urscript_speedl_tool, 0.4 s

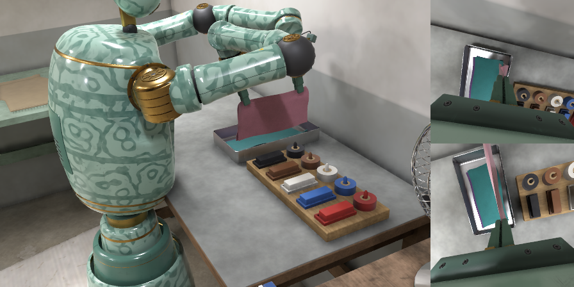R 52 501 1257, 24 97 10, 41 -1 -91, 2. L 224 504 1334, 17 98 7, 40 -1 -92, 2. Base. Camera 689, -3 45 89, 100 8 0

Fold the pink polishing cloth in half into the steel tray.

speedl(in_tool([-0.026, -0.016, 0.079, -0.01, 0.00, 0.00]), a=5) # right
rq_move(251) # right
speedl(in_tool([-0.018, -0.021, 0.078, -0.02, 0.00, 0.00]), a=5) # left
rq_move(251) # left
set_base([0.000, 0.000, 0.000])
